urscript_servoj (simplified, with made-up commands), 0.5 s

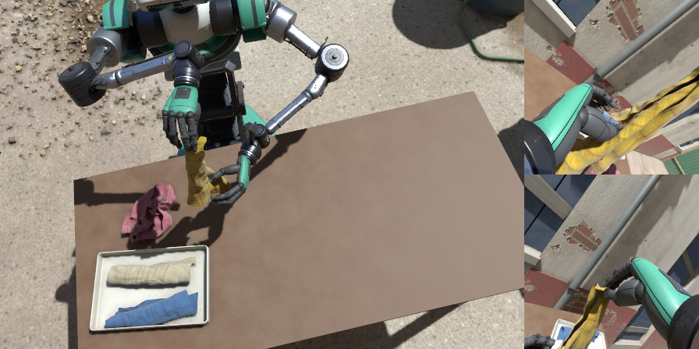R joints 118 18 -77 98 27 -98 75, 583 -4 1284, 70 -14 -70, 69 -14 71, 0, tips 17 39 125, 25 52 126, 8 50 127, -13 47 122, -27 49 109. L joints 77 49 -82 107 154 21 11, 606 5 1058, 28 -96 0, -96 -28 1, 34, tips 15 -22 125, 21 -71 126, 4 -72 125, -13 -72 121, -28 -74 109. Torso joints 229. Base. Camera 1097 151 2154, -42 0 -91, 15 99 -7
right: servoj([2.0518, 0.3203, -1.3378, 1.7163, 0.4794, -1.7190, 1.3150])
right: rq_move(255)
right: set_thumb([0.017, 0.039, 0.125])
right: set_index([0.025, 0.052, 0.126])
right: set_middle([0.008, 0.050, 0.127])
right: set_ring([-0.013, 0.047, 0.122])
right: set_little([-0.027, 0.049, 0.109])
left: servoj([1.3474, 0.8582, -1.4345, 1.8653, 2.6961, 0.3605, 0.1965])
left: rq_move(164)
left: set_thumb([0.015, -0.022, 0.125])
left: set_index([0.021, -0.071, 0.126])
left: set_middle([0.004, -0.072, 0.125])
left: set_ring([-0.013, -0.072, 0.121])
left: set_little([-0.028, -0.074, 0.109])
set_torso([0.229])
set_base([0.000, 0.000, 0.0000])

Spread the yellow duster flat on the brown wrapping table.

right: servoj([2.0524, 0.3191, -1.3379, 1.7160, 0.4793, -1.7202, 1.3152])
right: set_thumb([0.018, 0.072, 0.110])
right: set_index([0.019, 0.036, 0.118])
right: set_middle([0.005, 0.039, 0.121])
right: set_little([-0.028, 0.049, 0.109])
left: servoj([1.3604, 0.8128, -1.4458, 1.8341, 2.7082, 0.3747, 0.1859])
left: rq_move(217)
left: set_thumb([0.015, -0.033, 0.125])
left: set_index([0.021, -0.060, 0.126])
left: set_middle([0.004, -0.062, 0.125])
left: set_ring([-0.013, -0.062, 0.122])
left: set_little([-0.028, -0.063, 0.109])
set_base([0.000, 0.000, 0.0001])
